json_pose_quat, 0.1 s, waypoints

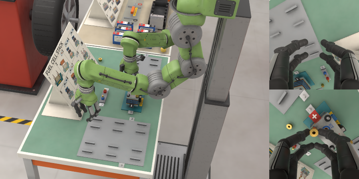R 304 34 92, 0 0 -100, -75 66 0, 14, tips 18 -15 147, 18 15 147, -18 6 143, -18 -6 143. L 445 295 107, 2 1 -100, 91 -42 2, 28, tips 18 22 147, 18 -22 147, -18 -22 147, -18 22 146. Base. Camera 117 1385 1296, 8 -73 -67, -99 -16 5
{"right": {"position": [0.304, 0.034, 0.092], "rotation": [0.002, -0.412, 0.911, 0.001], "gripper": 0.014, "thumb": [0.018, -0.015, 0.147], "index": [0.018, 0.015, 0.147], "middle": [-0.018, 0.006, 0.143], "ring": [-0.018, -0.006, 0.143]}, "left": {"position": [0.445, 0.295, 0.107], "rotation": [0.001, 0.843, 0.539, 0.013], "gripper": 0.028, "thumb": [0.018, 0.022, 0.147], "index": [0.018, -0.022, 0.147], "middle": [-0.018, -0.022, 0.147], "ring": [-0.018, 0.022, 0.146]}, "base": [0.000, 0.000, 0.000]}

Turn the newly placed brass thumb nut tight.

{"right": {"position": [0.310, 0.019, 0.091], "rotation": [-0.001, 0.028, 1.000, -0.003], "gripper": 0.001, "thumb": [0.018, -0.005, 0.143], "index": [0.018, 0.002, 0.142], "middle": [-0.018, 0.003, 0.142], "ring": [-0.018, -0.003, 0.142]}, "left": {"position": [0.444, 0.295, 0.107], "gripper": 0.029, "middle": [-0.018, -0.022, 0.146]}}
